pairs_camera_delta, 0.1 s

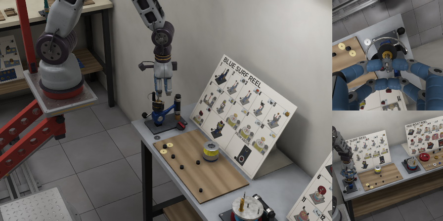R -13 -66 1755, -1 82 57, -14 -57 81, 14, tips 18 -15 131, 18 15 131, -18 5 130, -18 -6 130. Base. Camera 1105, 1 -82 -58

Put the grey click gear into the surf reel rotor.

position x=+0 y=+5 z=+3 grip=-13 thumb thumb_x=+0 thumb_y=+7 thumb_z=-4 index index_x=+0 index_y=-11 index_z=-6 middle middle_x=+0 middle_y=-8 middle_z=-5 ring ring_x=+0 ring_y=+8 ring_z=-5
